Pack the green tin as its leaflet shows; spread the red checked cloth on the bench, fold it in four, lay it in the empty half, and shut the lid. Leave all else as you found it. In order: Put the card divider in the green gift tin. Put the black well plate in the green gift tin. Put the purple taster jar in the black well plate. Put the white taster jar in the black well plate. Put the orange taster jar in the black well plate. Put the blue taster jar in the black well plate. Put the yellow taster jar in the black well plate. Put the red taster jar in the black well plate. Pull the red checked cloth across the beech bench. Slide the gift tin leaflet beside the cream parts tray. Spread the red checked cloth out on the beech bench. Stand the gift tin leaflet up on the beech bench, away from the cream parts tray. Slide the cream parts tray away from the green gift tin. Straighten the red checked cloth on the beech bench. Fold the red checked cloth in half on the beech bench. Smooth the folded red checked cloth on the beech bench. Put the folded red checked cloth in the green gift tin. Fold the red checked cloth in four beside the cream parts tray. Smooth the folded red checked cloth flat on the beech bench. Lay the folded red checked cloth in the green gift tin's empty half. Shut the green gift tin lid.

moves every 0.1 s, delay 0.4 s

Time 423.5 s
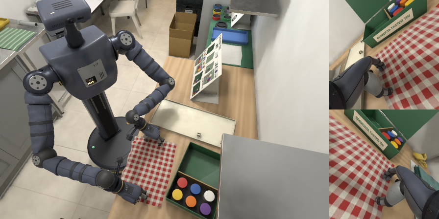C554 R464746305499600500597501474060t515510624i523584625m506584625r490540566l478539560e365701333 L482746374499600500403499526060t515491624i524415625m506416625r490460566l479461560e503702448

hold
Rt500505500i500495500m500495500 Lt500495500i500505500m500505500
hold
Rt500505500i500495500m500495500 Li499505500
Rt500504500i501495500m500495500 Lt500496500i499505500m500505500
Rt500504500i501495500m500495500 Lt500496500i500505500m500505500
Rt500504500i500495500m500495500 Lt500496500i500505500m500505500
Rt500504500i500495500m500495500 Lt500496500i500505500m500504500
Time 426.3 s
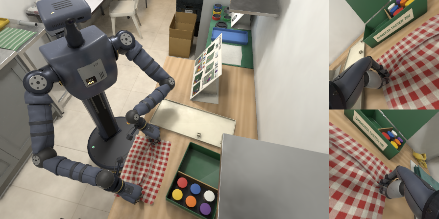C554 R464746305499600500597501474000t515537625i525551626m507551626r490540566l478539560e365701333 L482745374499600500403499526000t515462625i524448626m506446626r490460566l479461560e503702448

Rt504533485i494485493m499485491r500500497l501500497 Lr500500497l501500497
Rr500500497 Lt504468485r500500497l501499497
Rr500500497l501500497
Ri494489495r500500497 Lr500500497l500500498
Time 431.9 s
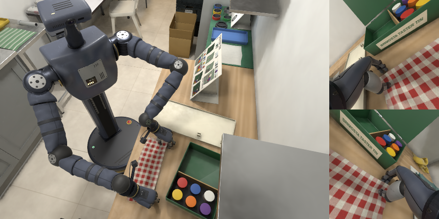C554 R481745300499600500597501474024t515528624i524565626m506568625r490540563l479539556e384697334 L499745370498600501404498526045t515481625i525421627m507421626r490460563l478460557e517660435

R503498500i500499500 L503498500
R502490500 L501490499
R498480500 L499482499500501500500l501501501
R485474498500501500500 L496479495500507500500e502483501
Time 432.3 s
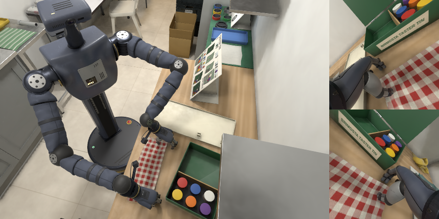C554 R482745300499600500597501474036t515521624i523572626m506572625r490540566l478539558e385697334 L501745369498600501403498526066t515494624i523413625m506413625r490460566l478460558e517660435

R471474497500502500500 L493482491500513500500
R458478496500503500500 L490488489500517500500
R451483496501503500500 L489494488500518500500
R449485495501503500500e449496492 L489497487500518500500
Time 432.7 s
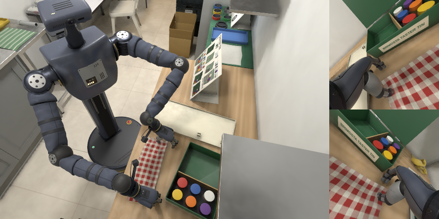C554 R482739300499600500597501474036t515521624i523572626m506572625r490540566l478539560e385696333 L501740369498600501404498528066t515494624i523413626m506413625r490460566l479461560e518658436

R449485495501503500500 L489498487500518500500
R448485495501503500500 L490499487499518500500
R447485496500503500500 L489499487499518500500e500494499
R447485496500503500500 L489498488500519500500
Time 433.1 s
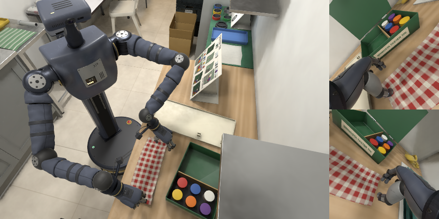C554 R464730298499600500595501470036t515521624i523572626m506572625r490540566l478539560e369695329 L497735364499600501414498551066t515494624i523413626m506413625r490460566l479461560e518653436

R448485495501503500500 L489498488500519500500
R449485495501503500500 L489498487500518500500
R452485496501503500500 L490498487499518500500
R461488497500503500500 L490498487499518500500e497494495
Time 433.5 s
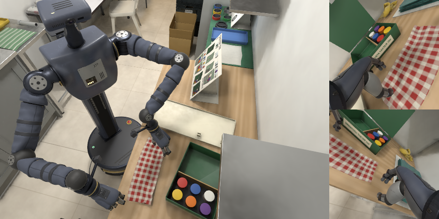C554 R441724296500600499594500466036t515521624i523572626m506572625r490540566l478539560e347692328 L492735358499600501431499572066t515494624i523413626m506413625r490460566l479461560e518651435

R473492497 L490499488500518500500
R486496498 L490499487500518501500
R496499499501500501500 L490498487500518501500
R500500500 L490498487500518500500
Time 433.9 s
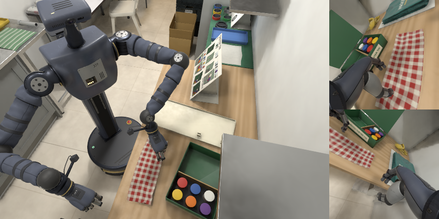C554 R420717294501600500592499461036t515521624i523572626m506572625r490540566l478539560e327683330 L488734353500600501453499588066t515494624i523413626m506413625r490460566l479461560e517649434

L490499488500519500500
L489499488500519500500e492490488
L489498487500518500500
L490498487500518500500e492494489
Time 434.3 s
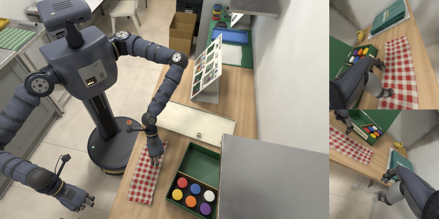C554 R415716293500600500592500460036t515521624i523572626m506572625r490540566l478539560e320679332 L483733347500600502478498598066t515494624i523413626m506413625r490460566l479461560e516647432

L491499488500517501500e494502491
L493499491499514501500e496502494
L495499494499510500500e496499495
L497499497
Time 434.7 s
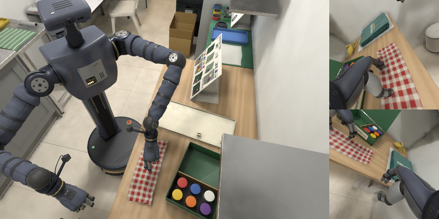C554 R415716293500600500592500460036t515521624i523572626m506572625r490540566l478539560e320678332 L479733342501600502506498600066t515494624i523413626m506413625r490460566l479461560e512643427

hold
hold
hold
hold
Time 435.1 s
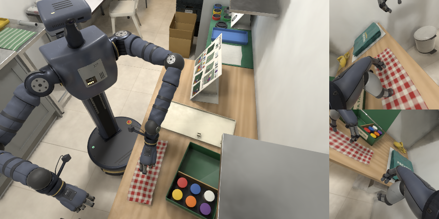C554 R415716293500600500592500460036t515521624i523572626m506572625r490540566l478539560e320678332 L476733338500600501524499597066t515494624i523413626m506413625r490460566l479461560e510643423

hold
L501509500
L503518500
L504525500
Re501500500 L504527500e501527501
L502523500e501526502
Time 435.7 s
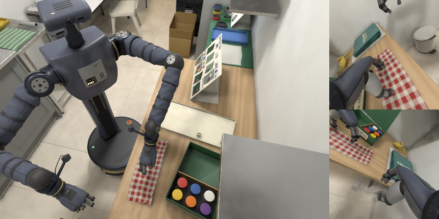C554 R415716293500600500592500460036t515521624i523572626m506572625r490540566l478539560e320679332 L476732338500600501524499597066t515494624i523413626m506413625r490460566l479461560e510643423

L502516500
L501507500
hold
hold
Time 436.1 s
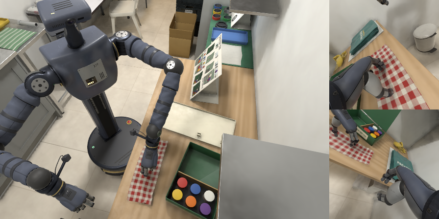C554 R415716293500600500592500460036t515521624i523572626m506572625r490540566l478539560e320679332 L477742338500600501524498597066t515494624i523413626m506413625r490460566l479461560e510651423

hold
Lt500494500i500505500m500505500
hold
L500502501
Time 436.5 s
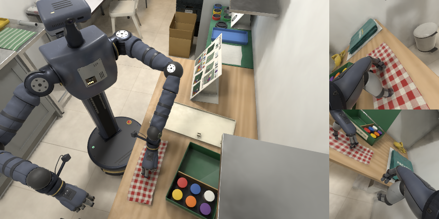C554 R415716293500600500592500460036t515521624i523572626m506572625r490540566l478539560e320679332 L477745338500600501524499597066t515494624i523413625m506413625r490460566l479461560e510655423

Lt500495500i500505500m500505500
hold
Lt500496500i500505500m500505500
Lt500496500i500505500m500504500
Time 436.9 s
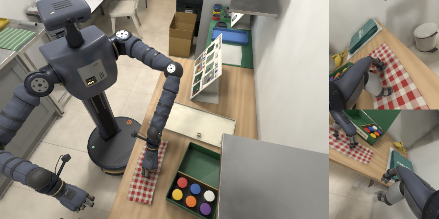C554 R415716293500600500592500460036t515521624i523572626m506572625r490540566l478539560e320679332 L477745337500600500524500597058t515489624i523416625m506417625r490460566l479461560e510655423

Lt500496500i500505500m500504500
Lt500496500i500505500m500504500
Lt500496500i500505500m500504500
Li500505500m500504500
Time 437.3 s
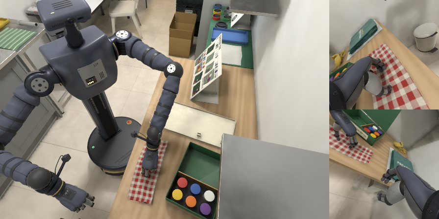C554 R415716293500600500592500460036t515521624i523572626m506572625r490540566l478539560e320679332 L477745337500600500524500597049t515485624i523419625m506421625r490460566l479461560e510655423

Lt500496500i500505500m500504500
Li500505500m500504500
Lt500496500i500505500m500504500
Lt500496500i500505500m500504500
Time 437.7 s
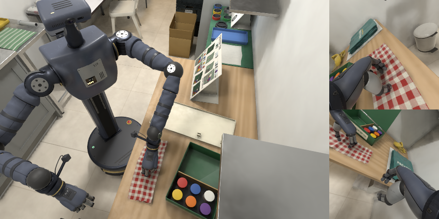C554 R415716293500600500592500460036t515521624i523572626m506572625r490540566l478539560e320679332 L477745337500600500524499597041t515480624i524423625m506426625r490460566l479461560e510655423

Lt500496500i500506500m500504500
Lt500496500i500506500m501504501
Lt500495500i500506500m501504501
Lt500495500i500507500m500505500
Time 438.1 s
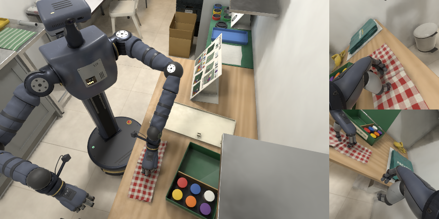C554 R415716293500600500592500460036t515521624i523572626m506572625r490540566l478539560e320679332 L477745337500600501524499597033t515477624i524427626m506431625r490460566l479461560e510655423

Lt500495500i500507500m500506500
Lt500495500i500507500m500506500
Lt500495500i500508500m500506500
Lt500495499i500508499m500506499
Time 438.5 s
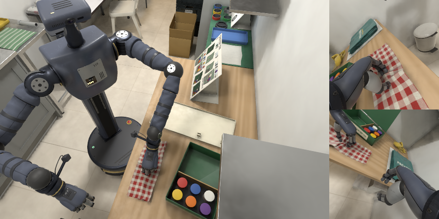C554 R415716293500600500592500460036t515521624i523572626m506572625r490540566l478539560e320679332 L477745337500600501524499597024t515473625i524432626m507436626r490460566l479461560e510655423

Lt500494499i499508499m500506499
Lt500495500i499508499m500506500
Lm500505500
Lt500495500i500507499m500506500
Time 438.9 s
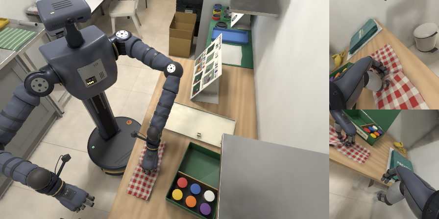C554 R415716293500600500592500460036t515521624i523572626m506572625r490540566l478539560e320679332 L477745337500600501524499597011t515468625i524440626m506444626r490460566l479461560e510655423

Li500506499
Lt500496499i500504499m499502499
Lt501484495i498507497m499508496r500500499l500500499
Lt502473490i496511495m498513493r500500497l500500497
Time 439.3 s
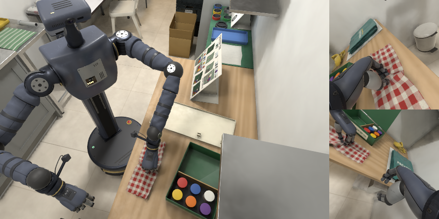C554 R415716293500600500592500460036t515521624i523572626m506572625r490540566l478539560e320679332 L477745338500600501524499597002t515465625i524447626m507449626r490460566l479461560e510655423

Lt504466485i495513494m498516491
Lr500500497l501500497
Lr500500497l501499497
Lt504466485i495509496
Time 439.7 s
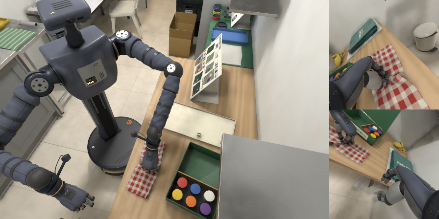C554 R415716293500600500592500460036t515521624i523572626m506572625r490540566l478539560e320679332 L477745338501600501524499597000t515465625i524452625m507450626r490460565l479461559e510655423

Lr500500497l500500498
Ll500500498
Lr500499497l500500498
Ll500499498
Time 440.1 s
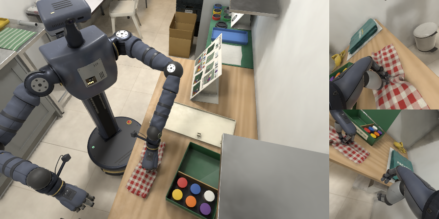C554 R415716293500600500592500460036t515521624i523572626m506572625r490540566l478539560e320679332 L477745338501600501524499597000t515465625i525455624m506452626r491460561l479460555e510654423

hold
Lr499499499l500499499
Ll500499499
Lr499499499
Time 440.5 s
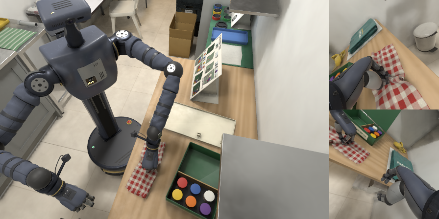C554 R415716293500600500592500460036t515521624i523572626m506572625r490540566l478539560e320679332 L477745338501600501524499597000t515464625i526454624m506452626r491460558l479460553e510654423

L500496502r500499499
L501485503r500498499
L501471503m499514491
L501460504e507473510
L501455507e507469512
L502455510e507468515
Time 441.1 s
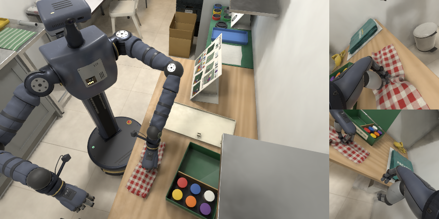C554 R415716293500600500592500460036t515521624i523572626m506572625r490540566l478539560e320679332 L477744338501600501524499597000t515464625i526454624m505453626r490458556l478459551e510654423

L504457517
L506459524
L508464533
L510469540e513478541
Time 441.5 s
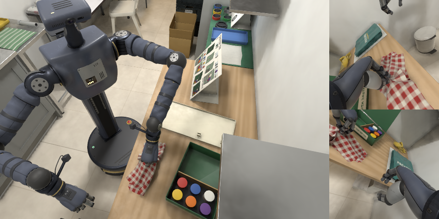C554 R415716293500600500592500460036t515521624i523572626m506572625r490540566l478539560e320679332 L478727340501600501524499597000t515464625i526454624m506453626r490457556l478459551e513644427

L511474544e512481545
L511477546e511486549
L509481539e508491543
L507486529e504495532
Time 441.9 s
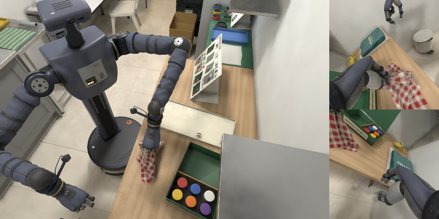C554 R415716293500600500592500460036t515521624i523572626m506572625r490540566l478539560e320679332 L481710352501600501524499597000t515464625i526454624m506453626r490457556l478459551e518632439

L504493516
hold
L500500500
hold
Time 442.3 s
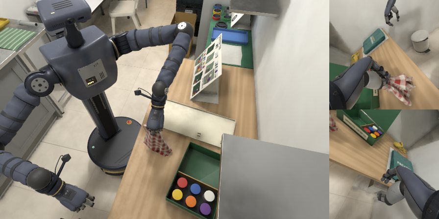C554 R415716293500600500592500460036t515521624i523572626m506572625r490540566l478539560e320679332 L485701369501600500524499597000t515464625i526454624m506453626r490457556l478459551e522626459

hold
hold
hold
hold
